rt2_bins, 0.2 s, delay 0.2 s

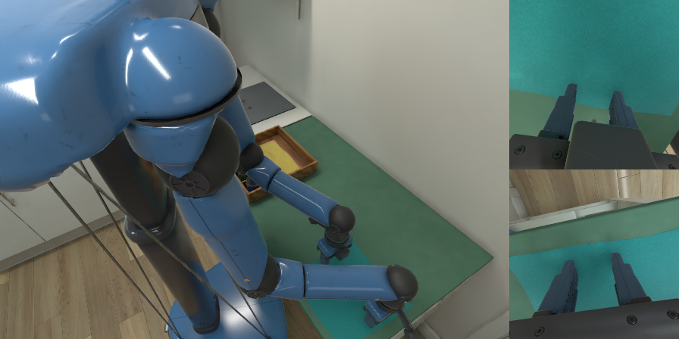R 449 -280 33, 1 0 -100, -94 -34 0, 44. L 381 -93 33, 1 0 -100, -94 -34 -1, 44. Base. Camera 132 -509 920, 5 70 -71, 99 -14 -7

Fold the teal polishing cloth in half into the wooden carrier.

0 128 128 124 128 128 128 137 128 128 124 128 128 128 136 128 128 128
